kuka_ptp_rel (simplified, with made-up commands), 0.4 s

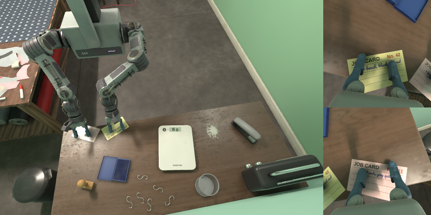R joints 123 -8 19 87 20 -3 7, 537 -105 16, 54 0 -84, 0 -100 0, 50. L joints 99 9 70 77 65 18 -16, 524 78 16, 53 6 -84, 11 -99 0, 50. Torso joints 484. Base. Camera 895 294 838, -50 4 -86, 11 99 -1

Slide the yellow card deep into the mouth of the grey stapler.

R: PTP_REL {A1 2.36, A2 0.57, A3 0.80, A4 1.00, A5 0.47, A6 -1.68, A7 0.74}
L: PTP_REL {A1 1.68, A2 -0.09, A3 0.92, A4 0.42, A5 2.09, A6 -1.44, A7 1.18}
